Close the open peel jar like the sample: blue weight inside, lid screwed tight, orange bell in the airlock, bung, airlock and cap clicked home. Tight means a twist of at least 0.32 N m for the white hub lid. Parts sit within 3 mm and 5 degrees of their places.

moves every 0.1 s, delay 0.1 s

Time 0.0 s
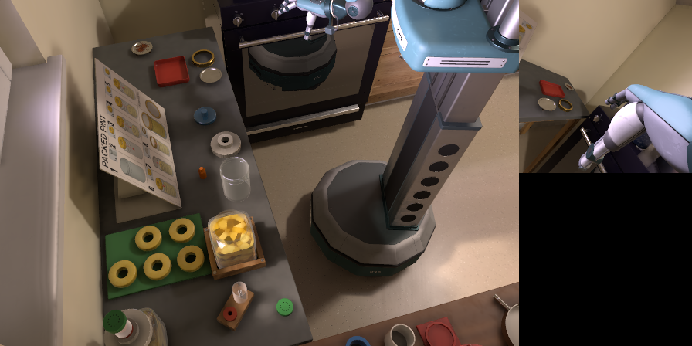C555 R523699536459588525430452553096t515488623i521606624m504606625e541583528

hold
B501500503
B503500512
B506500524
R499500499 B510500536
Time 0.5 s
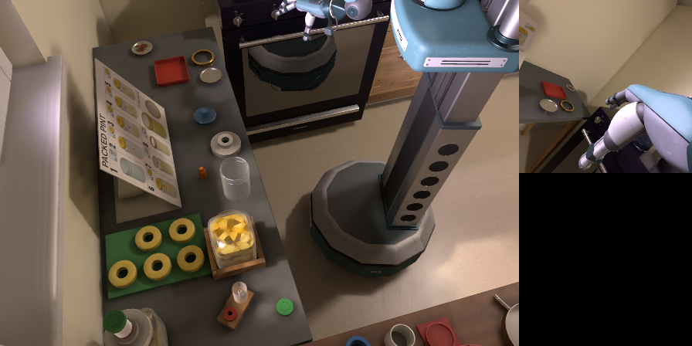C555 R521699534459588524429452552096t515488623i521606624m504606625e540583527

B513501547
B515501557
B517501564
B519501570
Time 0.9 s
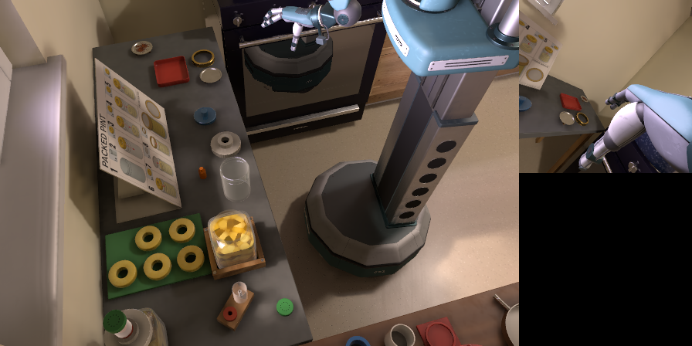C555 R508699519455588518422452541096t515488623i521606624m504606625e530583516

R500500499 B520501575
B521502578
R500500499 B521502580
R500500500500500500500 B521502578
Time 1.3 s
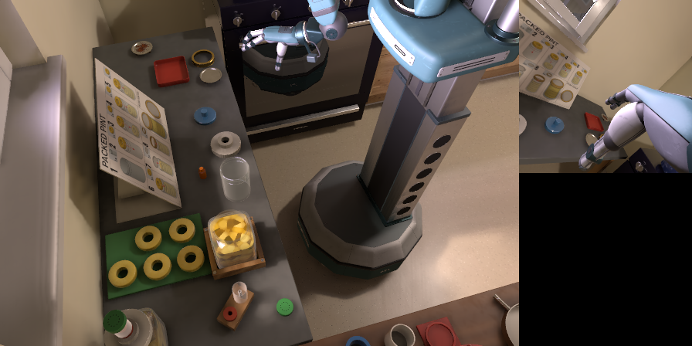C555 R493699488452588506414452519096t515488623i521606624m504606625e513583489

R500500500 B520502574
B519501570
B518501564
B516501557
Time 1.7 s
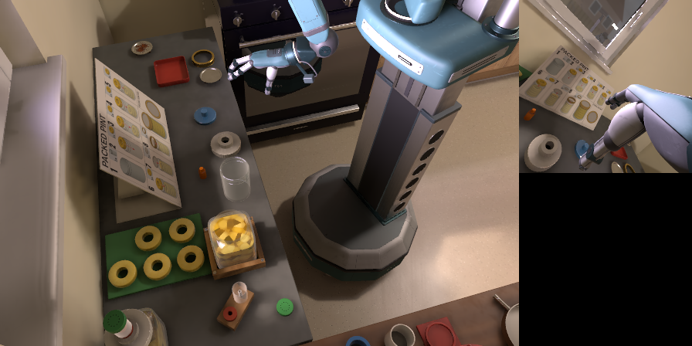C555 R487699464452588497412452503096t515488623i521606624m504606625e507583471

B513501548
B509501536
B506500524
R500499501 B503500513
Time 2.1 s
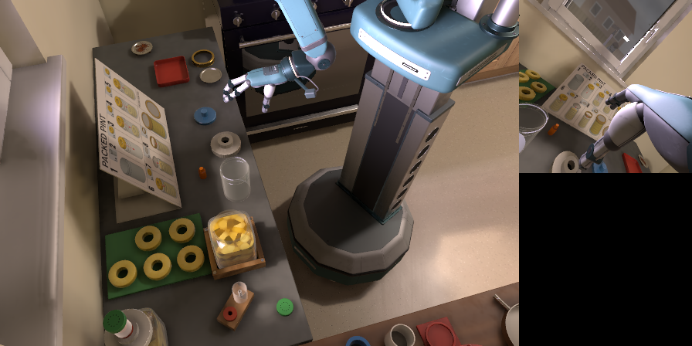C555 R486699447453588491413452492096t515488623i521606624m504606625e505583454

R500500501
R500500501
hold
hold
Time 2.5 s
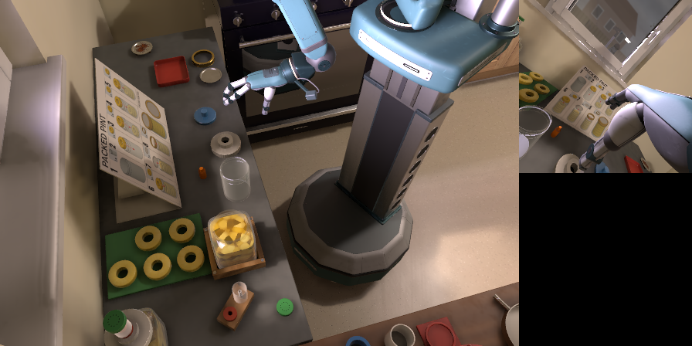C555 R486699445453588490413452491096t515488623i521606624m504606625e504583452

hold
Rm500498500
Ri498500500m500481499
Ri496500500m500456485
Ri495500500m501444462
Rm502458456
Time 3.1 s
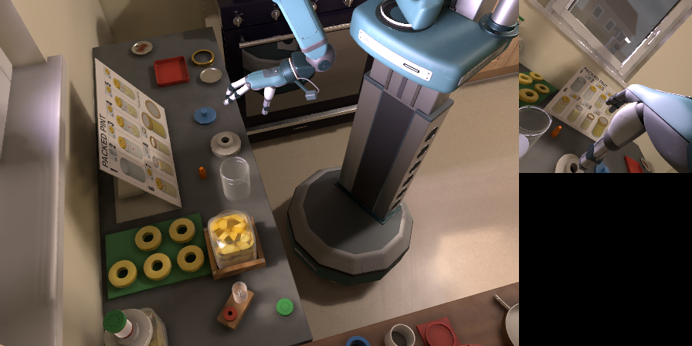C555 R486699445453588490413452491092t515488623i519606624m504585623e505583452

Ri498500500m502481468
hold
Rm501499493
Rt500501500i499499500m500500495
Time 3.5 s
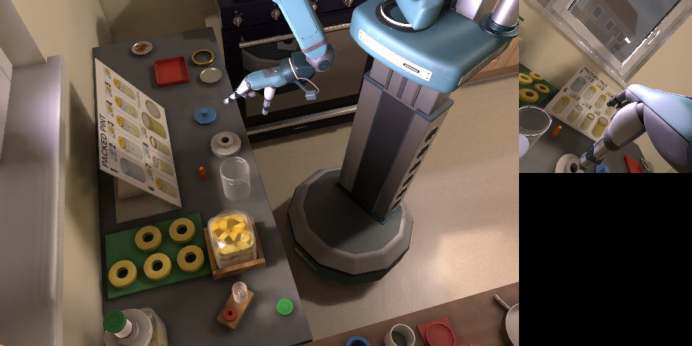C555 R486699445453588490413452491072t515488623i516605624m506544579e505583452

R496503505500501498500t500511501i499489501
R489507512501504496500t500514501
R479513521501506493500t500515501i500485501
R471518531502509490500t500513500i500487500
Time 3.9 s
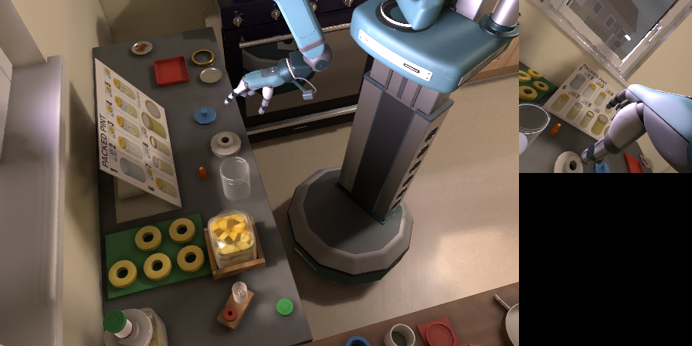C555 R484700447455589492411455493058t515497624i515596625m506544574e505582454

R466521537502510488500t500513500i500487500
R464522539501510487500t500513500i500489500
R463521540501509486500t500512500i500489500
R462519541501508486500t500504500i501495500
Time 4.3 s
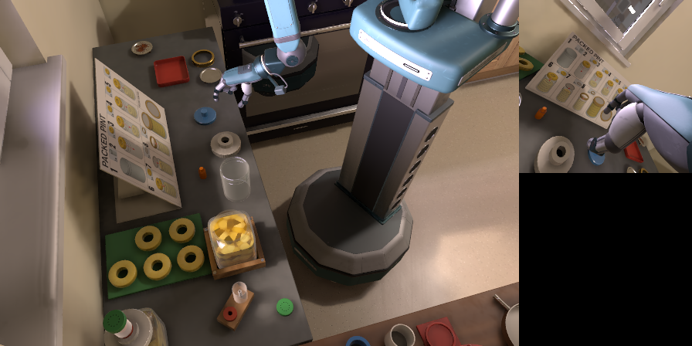C555 R470710461469595498405470504035t515513624i515581625m506544574e505580465

R463519542500508487500t501515497i502484497m500500497
R464521542500507487500t500502500i500498500m500500501
R467526538499506488500t500502500i500496500m500500501
R472532533499505490500t499496501i499505501
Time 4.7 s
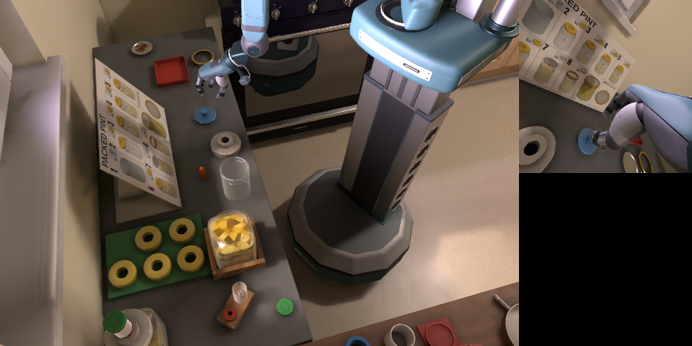C555 R455719478489599501402489515016t516525623i516567624m506543573e505583475

R481533524499503493500
R491530512
R498520504500500499500
R501509501
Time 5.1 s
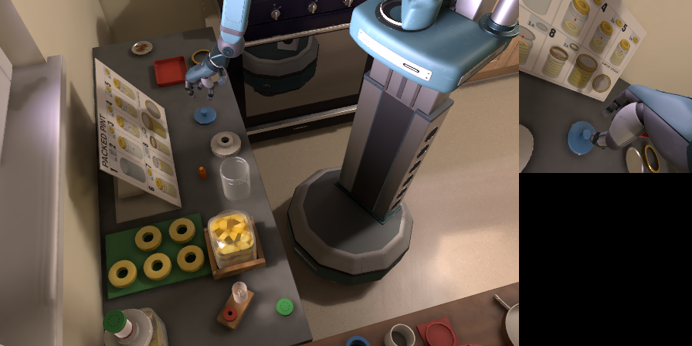C555 R446732488500600500402500520022t515521624i515572625m506543574e501595480

hold
hold
R500500500
hold
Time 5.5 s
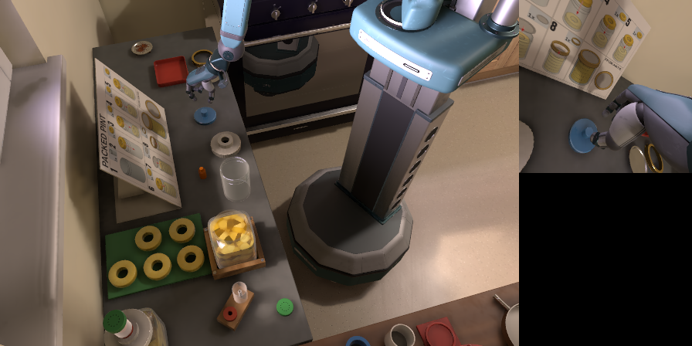C555 R446734488500600500402500520022t515521624i515572625m506544574e501597481

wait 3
R499510503500501500500
R498520506
R498528506500501500500
R498529505t500505500i500496500
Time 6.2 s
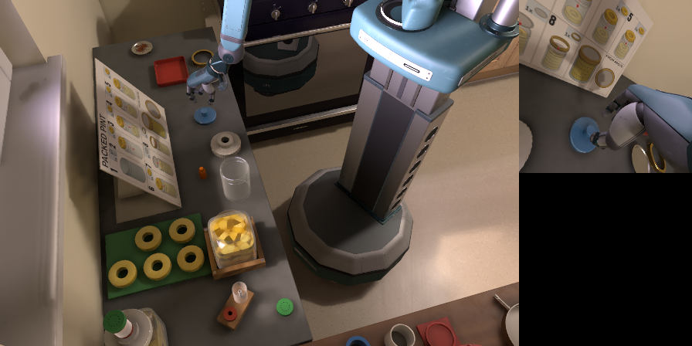C555 R446739489501600500402501521022t515521624i515572625m506544574e500602481

R500526503
R500520502t500504500
R500512501t500503500i500497500m500500499
Rt500501500i500499500m500500499
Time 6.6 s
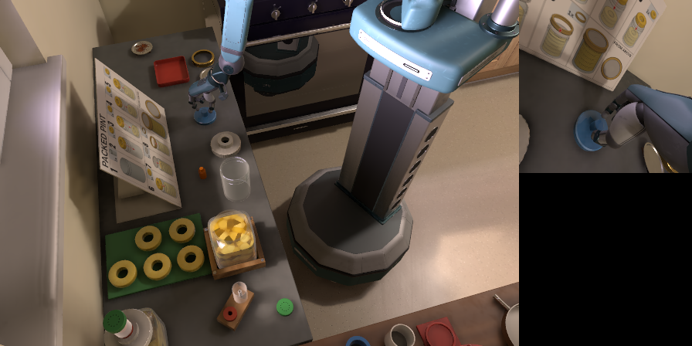C555 R445749491501600500402501522016t515525624i516569625m506543574e499612482

Rt500505499i500495499
Rt499500500i499500500m500500501
Rt500504500i500496500m500500501
R500500500t500499500i500499500
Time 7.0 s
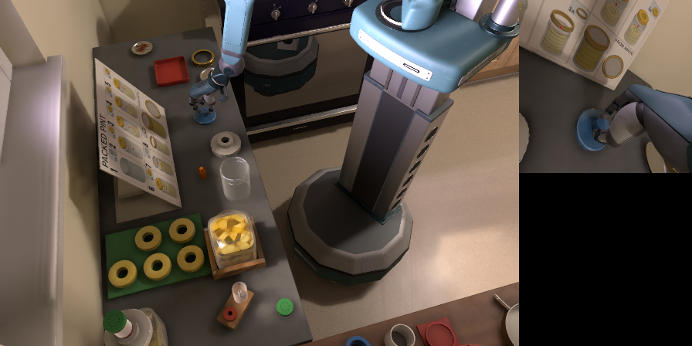C555 R445751491500600500402500522011t515529624i515566625m506543574e499613483

Rt501505499i501495499m500500499
Rt500499500i500497500m500501500
Rm500501500
Rt500501500i499500500
Rt501508498i501494498m500500498
Rt502514496i502489496m500500497
Rt501514496i502488496m500500497
Rt501514496i502488496m500500497
Rm500500497
Rm500500497
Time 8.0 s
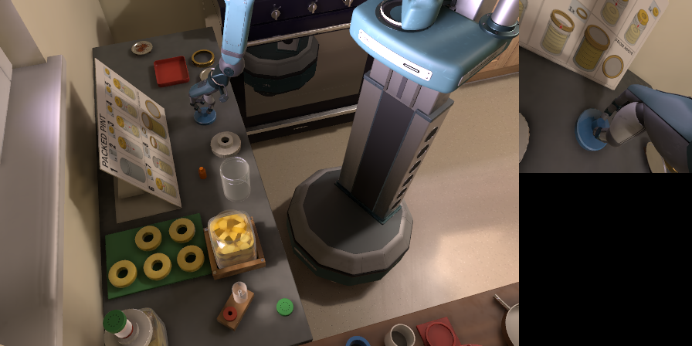C555 R445751491500600500402500522007t515531623i516562624m506544571e499614483

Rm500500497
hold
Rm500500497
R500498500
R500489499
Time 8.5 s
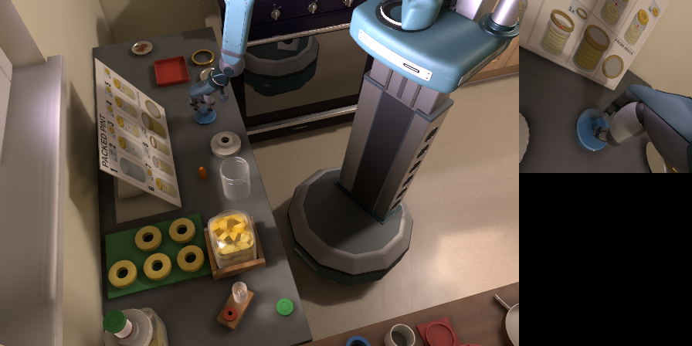C555 R445751491500600500402500522007t515531624i516562624m507544567e499614483

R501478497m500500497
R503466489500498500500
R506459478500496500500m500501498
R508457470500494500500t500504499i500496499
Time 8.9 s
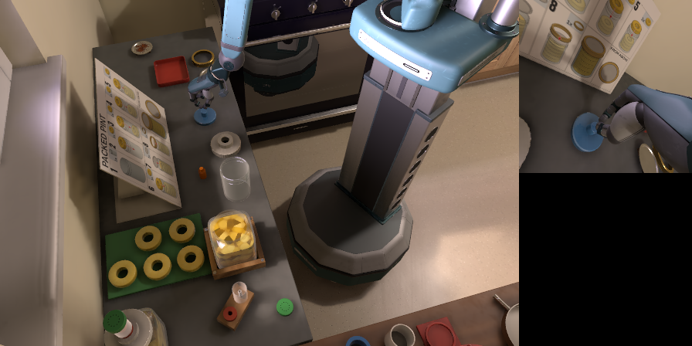C555 R446742489500600500402500521000t516541621i518553622m507544563e499605481

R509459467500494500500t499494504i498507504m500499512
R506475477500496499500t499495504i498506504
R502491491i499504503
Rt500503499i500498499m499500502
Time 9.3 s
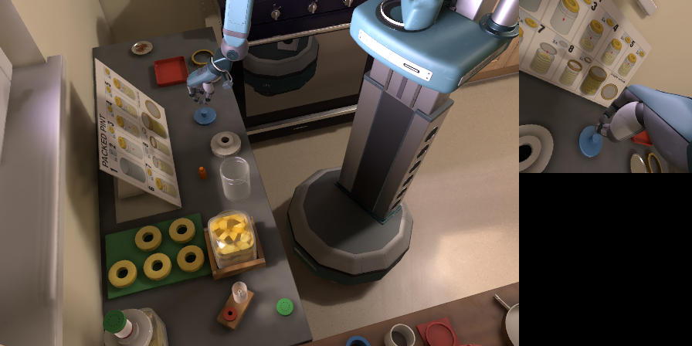C555 R449726478499600500401499513000t515538624i516558625m507543571e502589474

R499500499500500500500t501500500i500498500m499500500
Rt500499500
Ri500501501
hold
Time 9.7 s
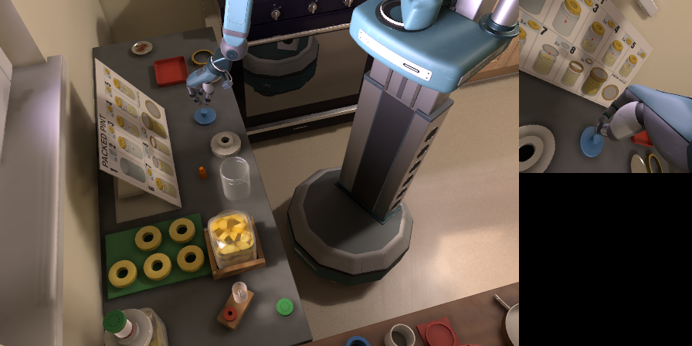C555 R449726477500600500401500513000t515538624i516557625m506543574e502589474

Rt500491500i499508500
Rt500484500i499515500
Rt500486500i499514500
hold
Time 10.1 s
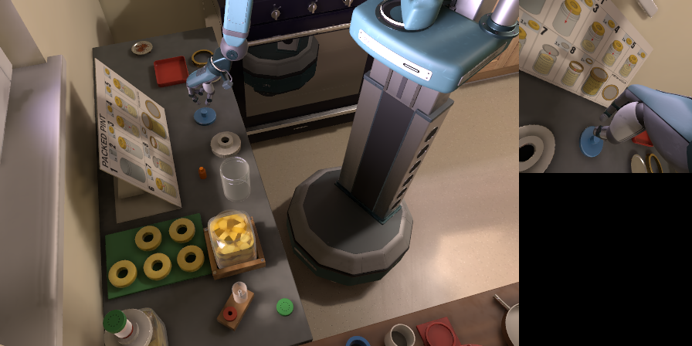C555 R449726477500600500401500513009t515530624i515563626m506543574e502589474

hold
hold
hold
hold
R499502502
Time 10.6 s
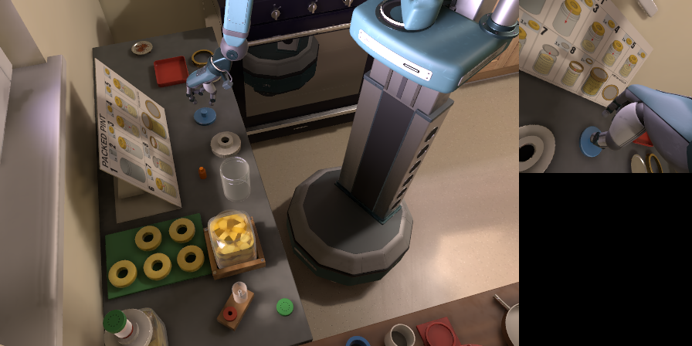C555 R449726477500600500401500513022t515521624i515572626m506543574e502589474

R497510509500502500500
R495519517500504500500
R493530526500505500500
R492536530500505500500
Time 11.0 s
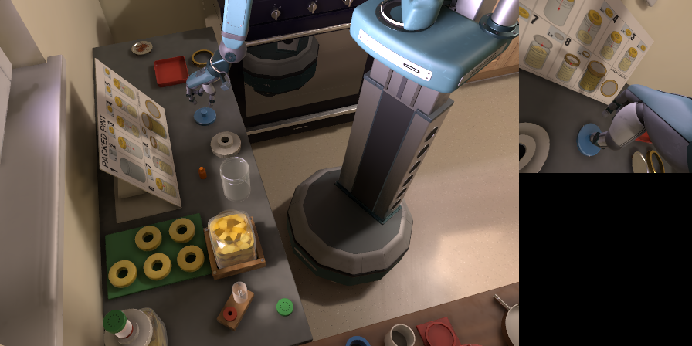C555 R447732482500600500401500516022t515521624i515572626m506543574e501593476

R495537522500504500500
R498533512t500502500i500498500
R500527504t501507499i501493499m500500499
R500520502t500502500i500498500m501500500
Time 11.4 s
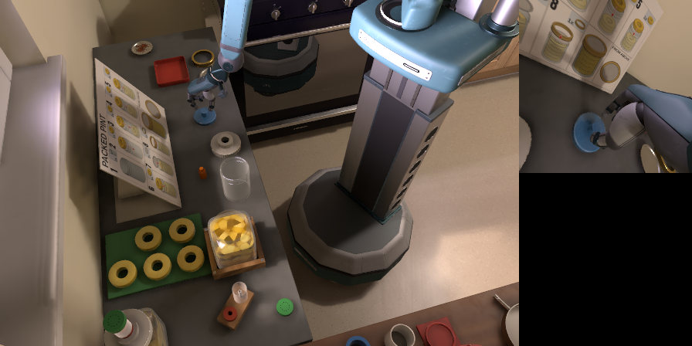C555 R445747490501600500402501521021t515522624i515571626m506543574e499608482

R500510501t500506499i500494499m501500500
Rt500499500i499500500m500500501
Rt500506499i500494499m500500499
Rt500499500i500499500m500500501
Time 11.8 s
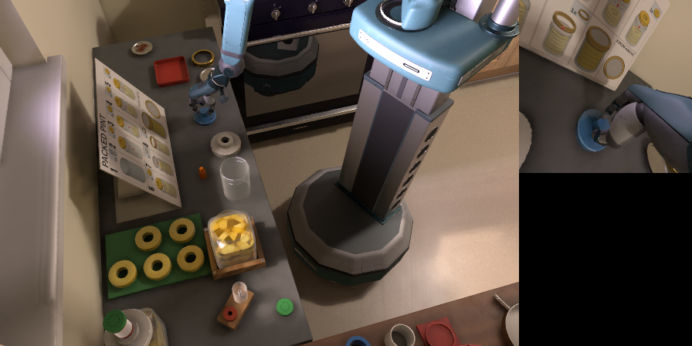C555 R445751490500600500402500521014t515526624i515567625m506543574e499614482

Rt500499501i500500501
Rt500508501i501492501
Rt500503500i500497499m500501500
Rt500501500i500497500
Rt500504499i500494498
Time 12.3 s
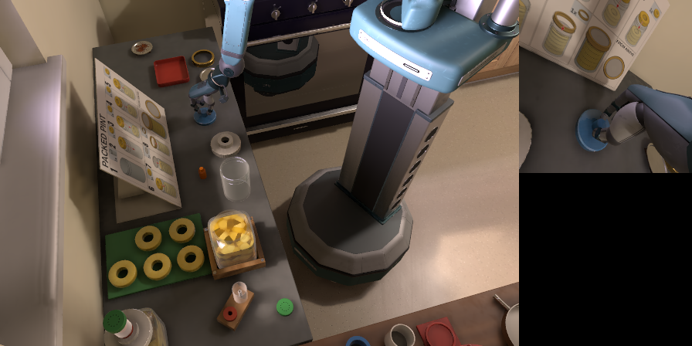C555 R445751490500600500402500521009t515529625i516563626m507544574e499614482

Rt501511497i502487497m500500498
Rt502517495i503482494m500500497
Rt502517495i503483494m500500497
R500500500t501517495m500500497
Rm500500497
Rm500500497
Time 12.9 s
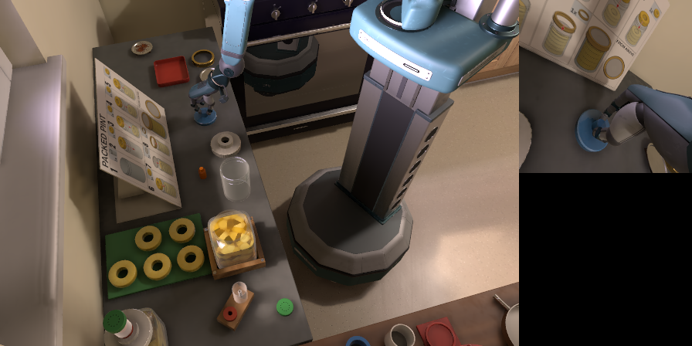C555 R445751490500600500402500521007t515530624i516561625m507544571e499614482

Rm500500497
hold
Rm500500497
hold
R500497500m500500497
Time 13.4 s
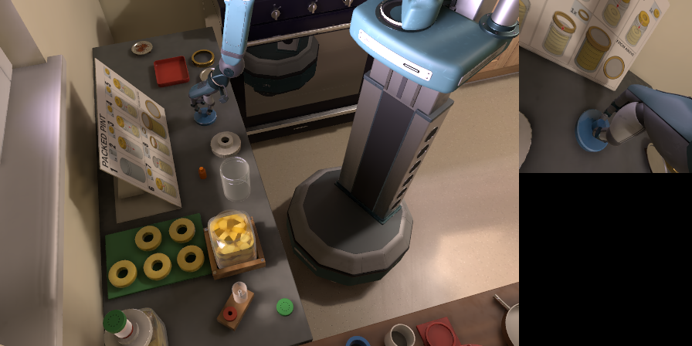C555 R445751490500600500402500521007t515530624i516561625m507544566e499614482

R500487500
R501475496
R504464486500498500500t502517495m500501498
R507458476500495500500
